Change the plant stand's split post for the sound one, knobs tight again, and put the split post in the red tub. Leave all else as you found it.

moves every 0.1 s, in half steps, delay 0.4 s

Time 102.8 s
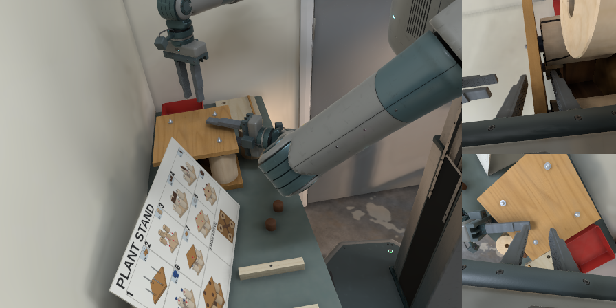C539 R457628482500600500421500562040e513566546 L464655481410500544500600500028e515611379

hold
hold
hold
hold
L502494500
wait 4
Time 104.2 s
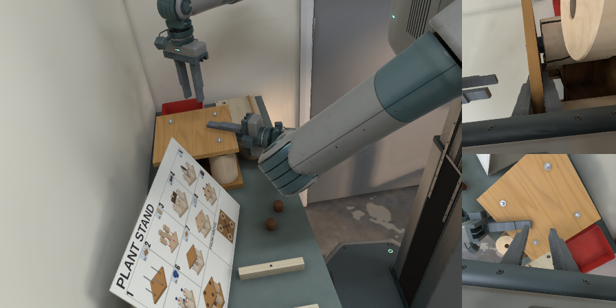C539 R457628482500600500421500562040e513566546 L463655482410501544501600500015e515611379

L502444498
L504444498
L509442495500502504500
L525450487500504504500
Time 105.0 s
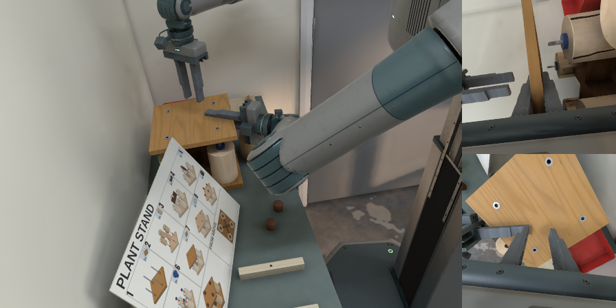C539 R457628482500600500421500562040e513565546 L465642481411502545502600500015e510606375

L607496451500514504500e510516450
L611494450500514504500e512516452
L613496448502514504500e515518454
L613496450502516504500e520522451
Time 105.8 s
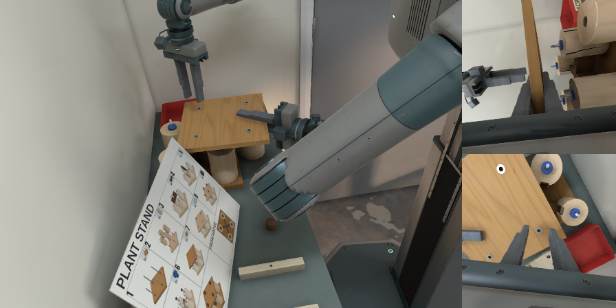C539 R457628482500600500421500562040e513565546 L493640468417501556501600500015e512609361

L615496448502514502500e577550416
L615496448500514504500e577546418
L613496448500514504500e584542413
L611494448500514504500e592538412
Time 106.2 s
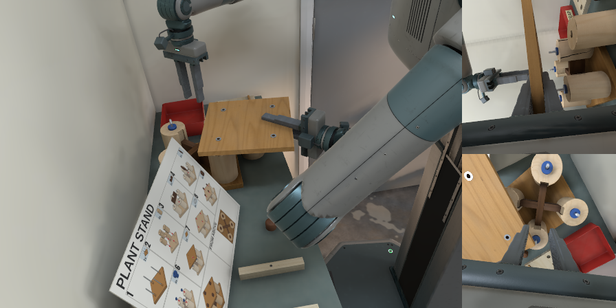C539 R457628482500600500421500562040e513565546 L511640460422502562502600499015e520616349

L613496448502514502500e594532412
L613494448502514502500e594526414
L613496448502514502500e591518419
L613496448500514504500e593512418
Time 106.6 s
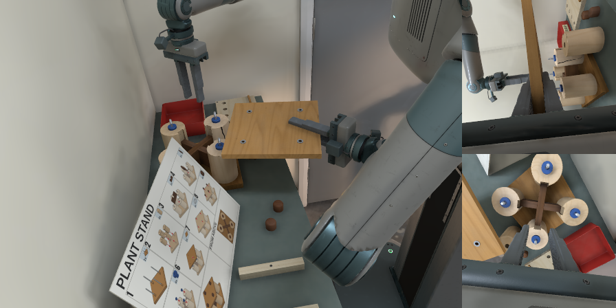C539 R457628482500600500421500562040e513566546 L529640452427501569501600499015e533624336

L613496448500514504500e591504423
L613496448500514504500e593498422
L613496448502514502500e590494425
L613498448502514502500e592488424
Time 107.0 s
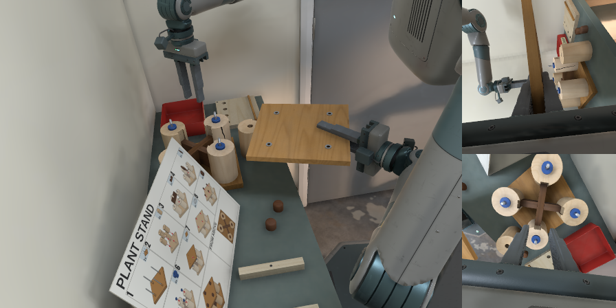C539 R457628482500600500421500562040e513566546 L547640444433501574502600500015e549628322

L613496448500514502500e586484429
L607496451500514502500e579480436
L601496454500512502500e575476441
L586496461502510504500e559478455
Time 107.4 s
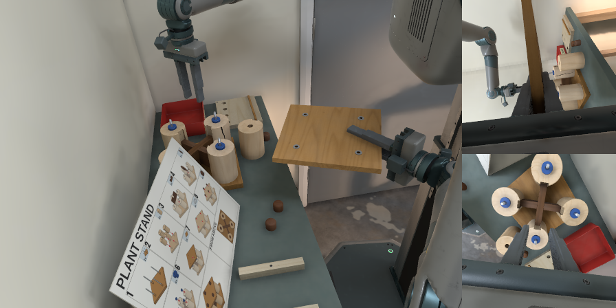C539 R457628482500600500421500562040e513566546 L565640435439501579501600500015e564627310

L571496467502508504500e542482467
L552496478e527488477
L535496486500504502500e522490481
L519496494e515494488
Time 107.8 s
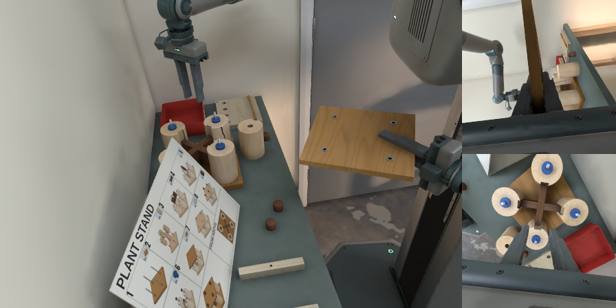C539 R457628481500600500421500562040e513566545 L581640428445501583501600500015e577624300

L510496497500502504500e507496493
hold
L502496500503500506500
hold
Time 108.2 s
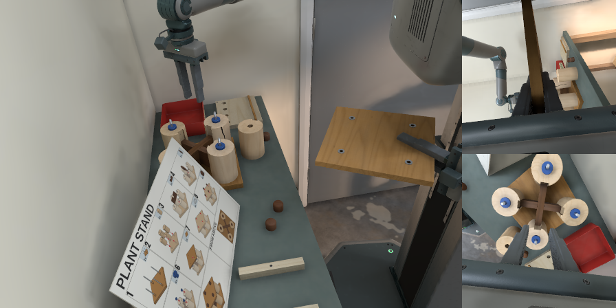C539 R457628481500600500421500562040e513566545 L588640425447501585502600499015e582622296

hold
hold
R502494500
R502492500
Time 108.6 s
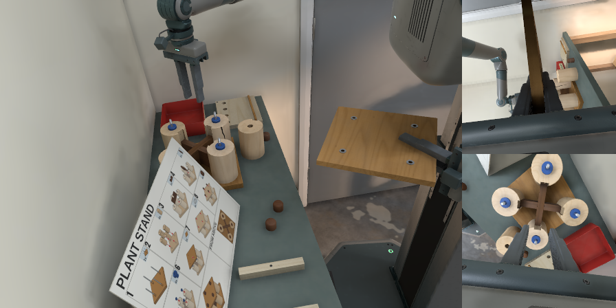C539 R457628481500600500421500562040e513566545 L588640425447500585501600500015e582622296

R502508500
R502534500
R502574500
R502608500500502500500
R502626500
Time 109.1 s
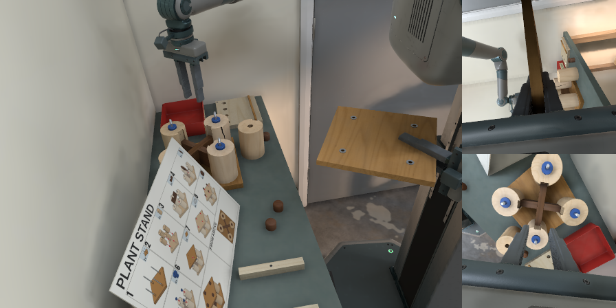C539 R457627481500600500421500562040e513565545 L588640425447500585500600500015e582622296

R502628502
R502602502
R502572502
R502538500
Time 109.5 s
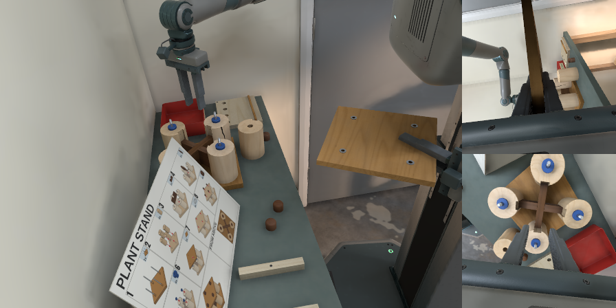C539 R457639481500600500422500562040e514573544 L588640425447500585500600500015e582622296

hold
hold
hold
hold
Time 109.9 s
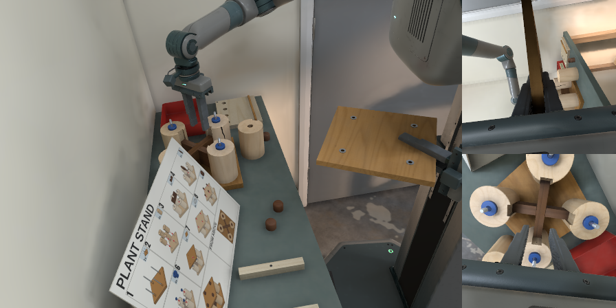C539 R457656482500600500422500562040e516579542 L588640425447500585500600500015e582622296

hold
hold
R504498502
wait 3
R500508500
R500522500
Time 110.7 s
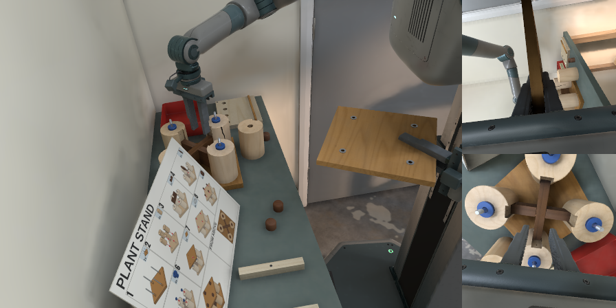C539 R457657482500600500422500562040e516580542 L588640425447500585500600500015e582622296

R500548500
R502570500e502526482
R502588500
R502590500
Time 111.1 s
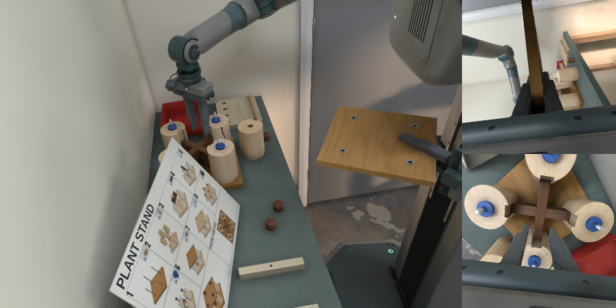C539 R457658482500600500422500562040e516580542 L588640425447500585500600500015e582622296

R502576500
R502554500
R502528500
hold
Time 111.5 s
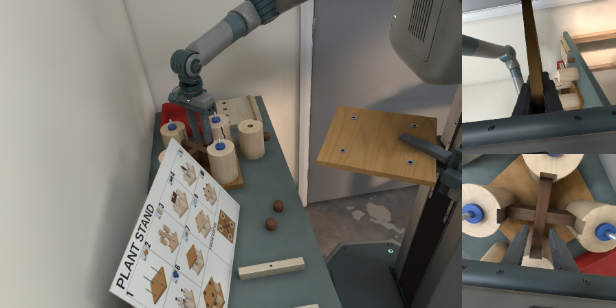C539 R457671482500600500422500562040e517585539 L588640425447500585500600500015e582622296

hold
R502498500500498500460
hold
hold
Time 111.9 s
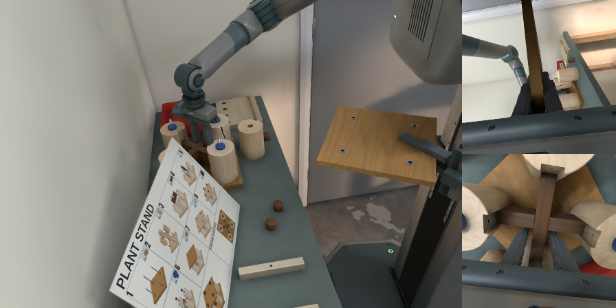C539 R457678482500600500422500562040e518588537 L588640425447500585500600500015e582622296

R502498500
hold
hold
R502486500
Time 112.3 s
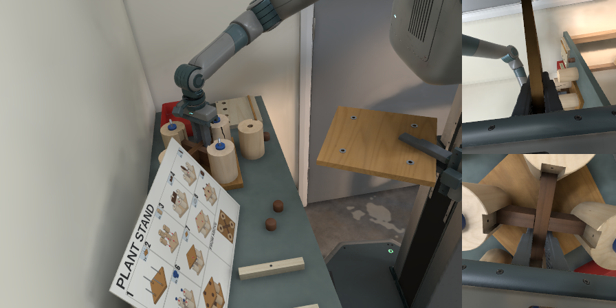C539 R457678482500600500421500562021e518588537 L588640425447500585500600500015e582622296

R502470500
R500438500
R502410500
R502380500
R502366500500500500500
R502372500e485440524
R506392499
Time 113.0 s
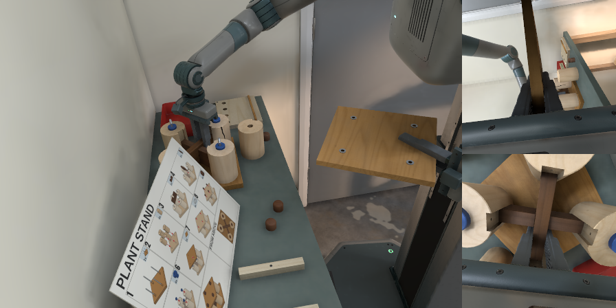C539 R456673482500600500421500562021e517585539 L588640425447500585500600500015e582622296

R523420491500492500500
R546442482500480500500
R579460468500464500500
R610472457500450500500
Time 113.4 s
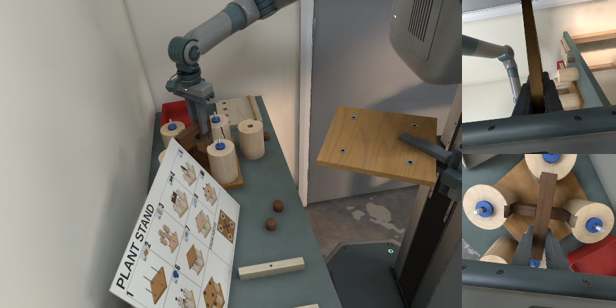C539 R456653482500600500421500562021e515576543 L588640425447500585500600500015e582622296

R631484448500440498500
R642494443500436498500
R646508440500434498500
R644524442500434498500
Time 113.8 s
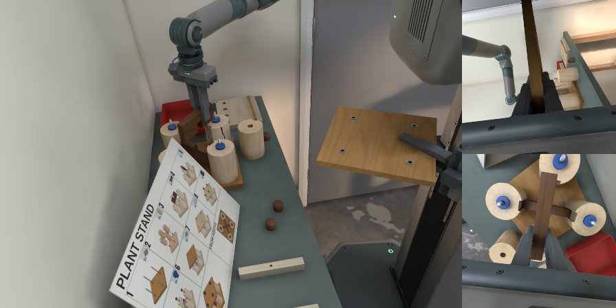C539 R464644479499600500414499552021e517574546 L588640425447500585500600500015e582622296

R631554448500440498500e511538489
R611582454500450498500e514552482
R579612468500464498500e520560481
R550634480498478498500e528568481
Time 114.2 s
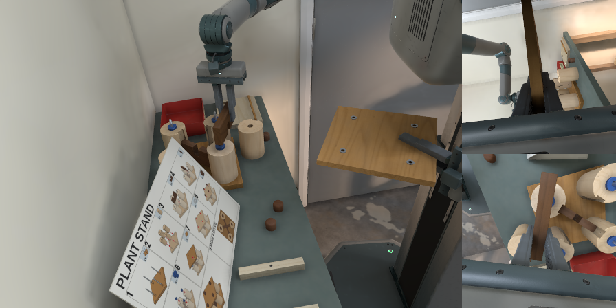C539 R486643470499600500402499519021e519576548 L588640425447500585500600500015e582622296

R525644491e532566482
R512644497
R506624499
R502600500500500502500
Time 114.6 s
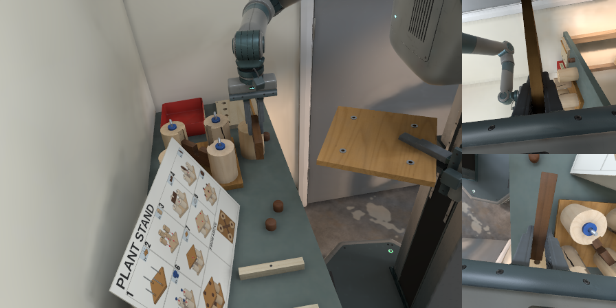C539 R503657463500600501400500492021e522585545 L588640425447500585500600500015e582622296

R502568502
R502544500
R502522500
hold
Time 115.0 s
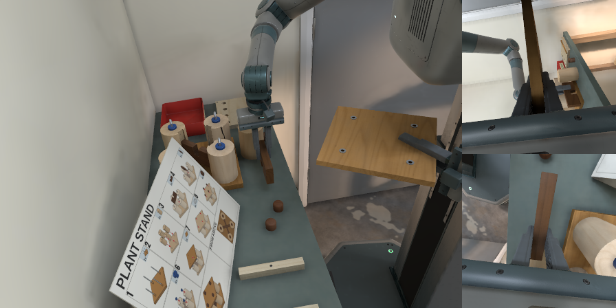C539 R504680462501600500401501489021e527595542 L588640425447500585500600500015e582622296

hold
hold
R502498500500500500519
hold
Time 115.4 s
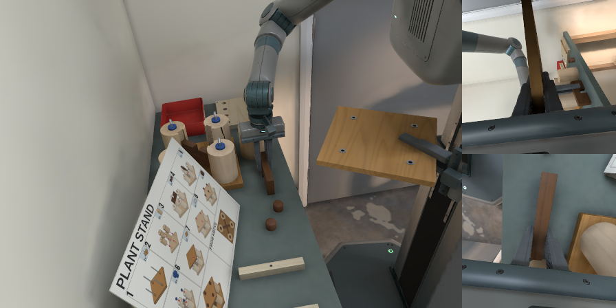C539 R505687462500600500401500489021e528597540 L588640425447500585500600500015e582622296

hold
hold
R500496500
R500486500
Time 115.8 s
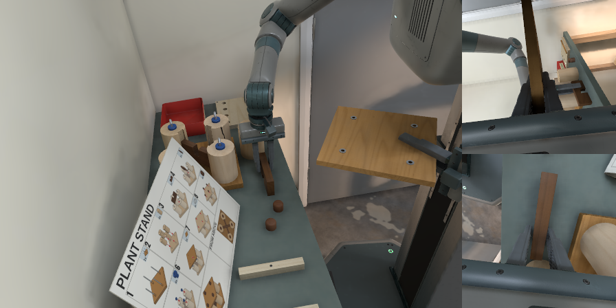C539 R505687462500600500401500489040e528597540 L588640425447500585500600500015e582622296

R502472500
R502442500
R500414502
R495390507500504500500
R486382518500510500506
R462384539500524500500
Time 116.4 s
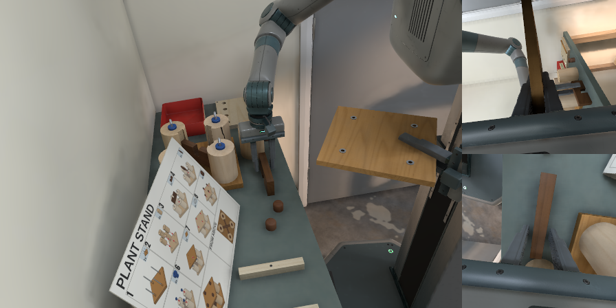C539 R504685462500600500401500489040e527596541 L588640425447500585500600500015e582622296

R439392560500538500500
R417408581500552500500e502432550
R406424590500560500500e506436548
R399438597500564500500
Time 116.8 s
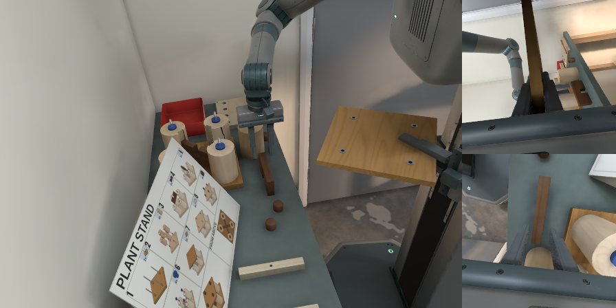C539 R503668464500600500400500492046e525588546 L588640425447500585500600500015e582622296

R397446599500566500500
R401454597500562500500
R408460588500558500500
R426472571500546500500
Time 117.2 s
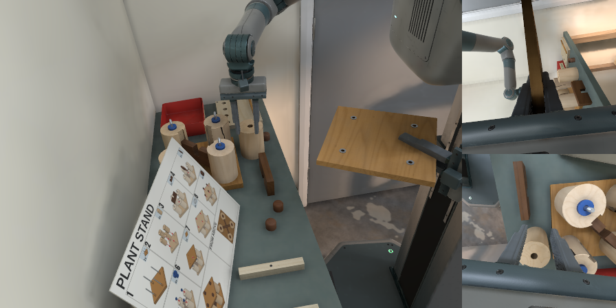C539 R490654476500600500402500520046e526578553 L588640425447500585500600500015e582622296

R446484553502534502500
R470498532502520502500
R486510516
hold
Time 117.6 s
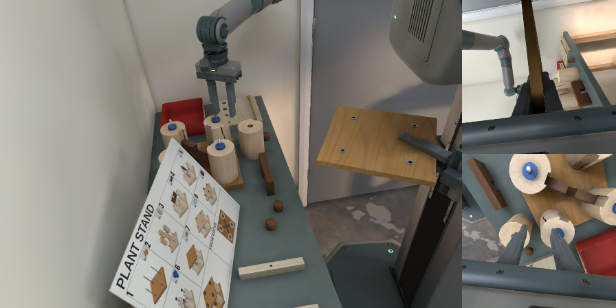C539 R474647491500600499415501552046e527572557 L588640425447500585500600500015e582622296

hold
hold
hold
R504508498
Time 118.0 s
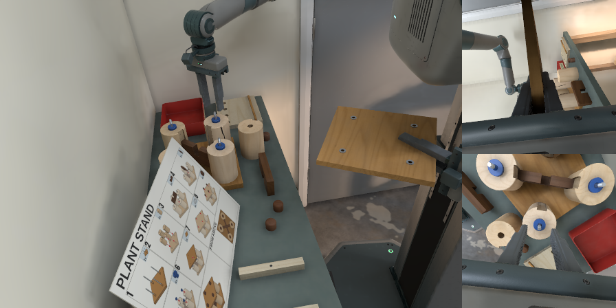C539 R468647497500600500422500562046e527572557 L588640425447500585500600500015e582622296

R504520498
R504540498
R502554498
R502556498
R502544500
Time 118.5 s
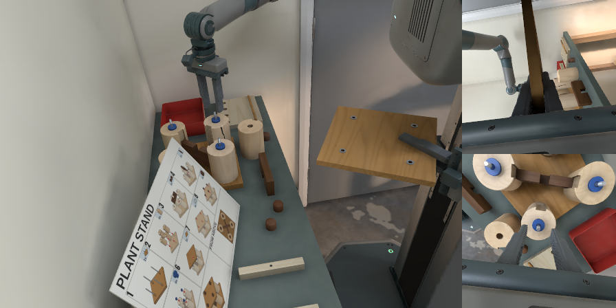C539 R468648497500600500422500562046e527573557 L588640425447500585500600500015e582622296

R502526500
hold
hold
R502498500500500500460
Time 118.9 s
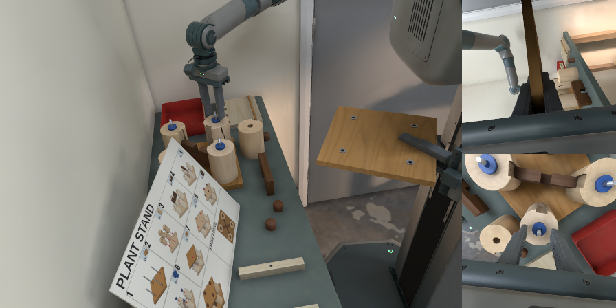C539 R468656496500600500422500562046e528577556 L588640425447500585500600500015e582622296

R502498500500500500460
R502498500500500500463
hold
hold
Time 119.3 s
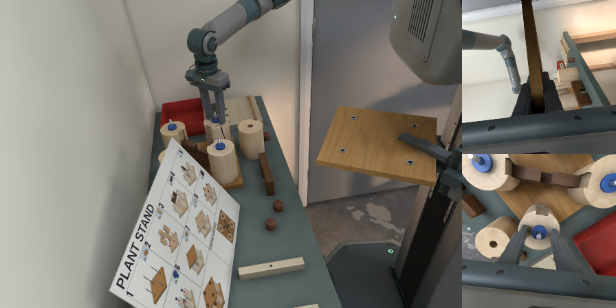C539 R468659496500600500421500562046e528578555 L588640425447500585500600500015e582622296

hold
R502486500
R502470500
R502448500
R502430500
R502422500
R502422500e493464511
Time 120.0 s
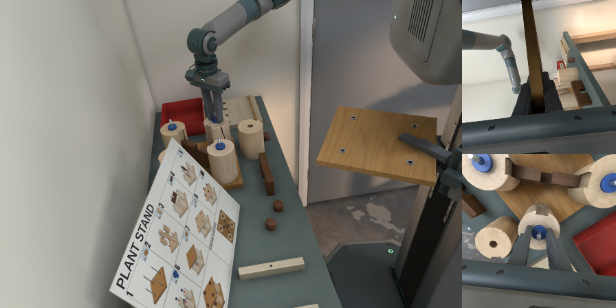C539 R468658496500600500421500562028e528577556 L588640425447500585500600500015e582622296

R507444509e500468514
R513470523
R523508544
R532538565
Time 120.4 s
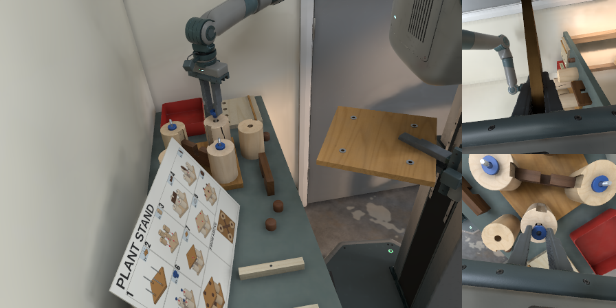C539 R468648497500600500422499562028e527572557 L588640425447500585500600500015e582622296

R540570582
R543594591
R540614584
R532630567
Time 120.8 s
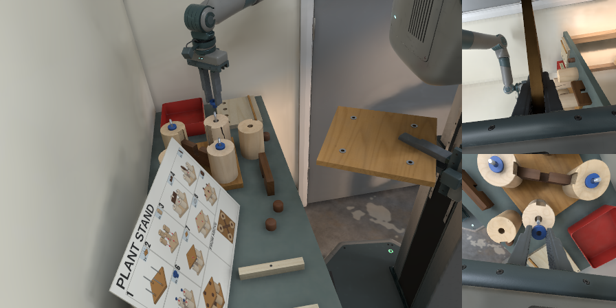C539 R470644500500600500421500562028e531570562 L588640425447500585500600500015e582622296

R521638542
R513640521
R507622507
R504598500e495542474
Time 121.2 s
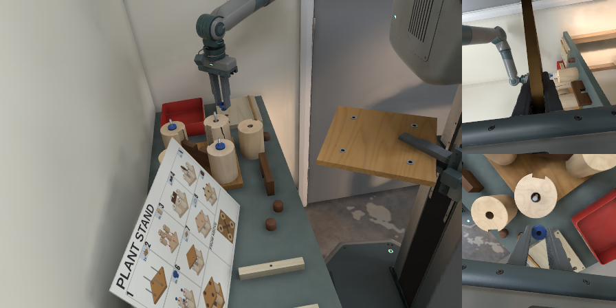C539 R476659514500600500422500562028e541573567 L588640425447500585500600500015e582622296

R502566500e494528481
R502544498e494518487
hold
hold
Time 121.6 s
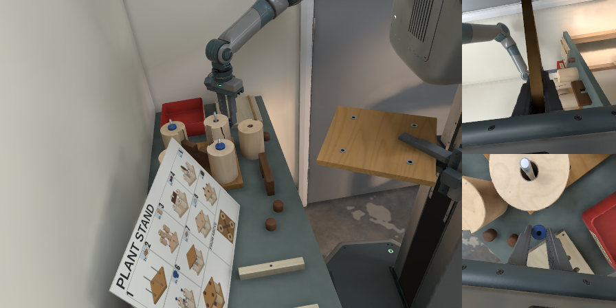C539 R478681518501600500421501562028e542582563 L588640425447500585500600500015e582622296

hold
hold
R502498498500500500518
hold
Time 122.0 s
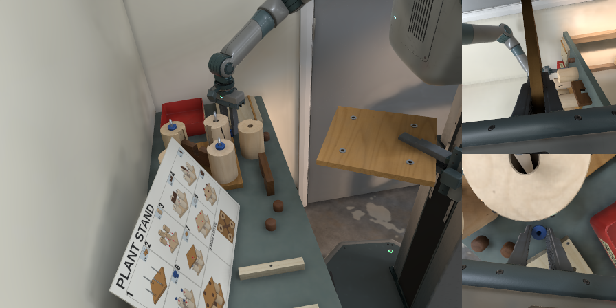C539 R478689518500600500421500562028e542584562 L588640425447500585500600500015e582622296

hold
R502498500
R502496500
R502484500
